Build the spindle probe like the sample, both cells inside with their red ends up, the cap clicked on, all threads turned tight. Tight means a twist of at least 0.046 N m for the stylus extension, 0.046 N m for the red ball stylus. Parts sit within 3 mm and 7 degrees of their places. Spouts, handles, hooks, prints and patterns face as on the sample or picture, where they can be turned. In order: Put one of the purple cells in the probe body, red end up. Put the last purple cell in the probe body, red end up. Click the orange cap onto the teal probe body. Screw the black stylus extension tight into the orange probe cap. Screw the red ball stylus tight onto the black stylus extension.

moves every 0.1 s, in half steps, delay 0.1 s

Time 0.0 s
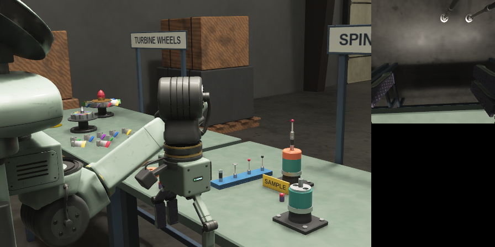C512 R496585423500600500447500585120e494550509

hold
R500494500
R500480500e500482500
R500464500e500464500
R500456500e500456500
R500456500e500456500
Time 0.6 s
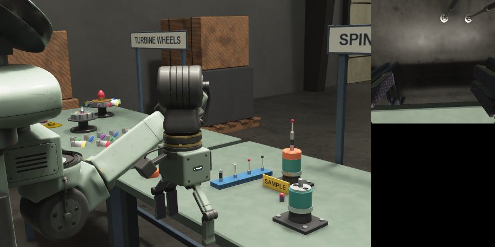C512 R496578423500600500447500585120e494543509

R500462500e500460500
R500476500e501472501
hold
hold
hold
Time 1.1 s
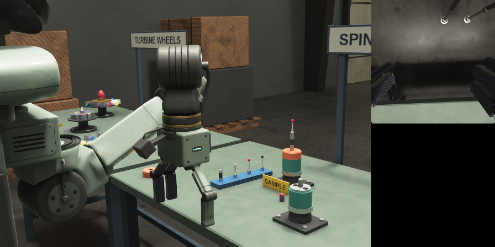C512 R496573423500600500447500585120e494537510

hold
hold
B503502505
B512506518
B525513536
B534519550
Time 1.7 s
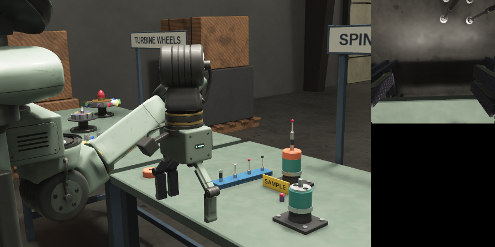C512 R498573429500600500444500583120e494537514

B538522556
B537521555
B529516543
B518509526
hold
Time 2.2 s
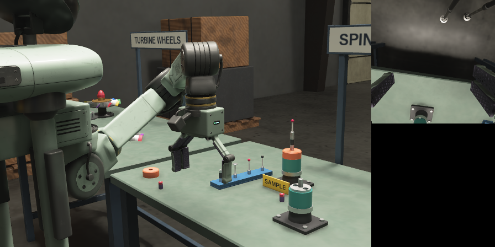C512 R506573472500600499430500571120e485538556

hold
hold
hold
hold
hold
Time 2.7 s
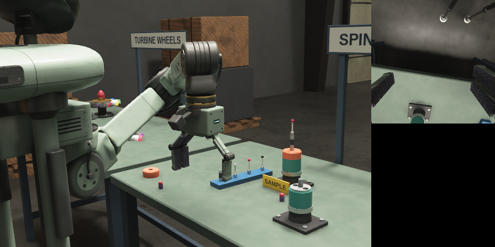C512 R506573471500600500430500571120e485537556

hold
R501506532500496500460
R501512567500490500460
R500518596500486500460
R499520613500484500460e402524574
R495524622500482500460e382520572
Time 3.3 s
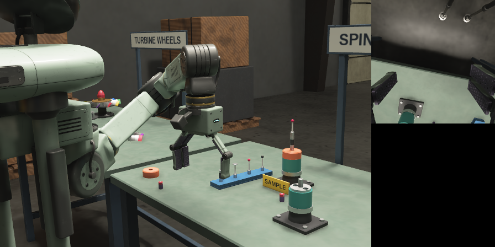C512 R506576487500600500424500565106e471544569

R489524621500482500460e374510555
R487526620501480502460e370508544
R483526623503480501460e371504529
R478526621503482501460e369498516
R473528622502482499465e374506509
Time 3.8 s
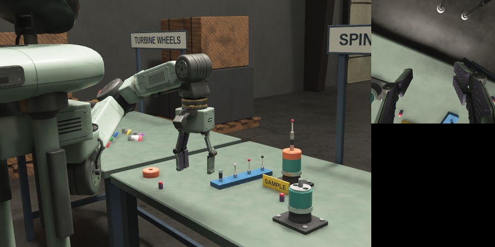C512 R503583521500600499414500551061e435547580

R466528617502482499500e379504497
R462530614503482501500e389506490
R457530615501482502500e400522490
R454532612500482500500e403510479
R449536613502480499500e407508474
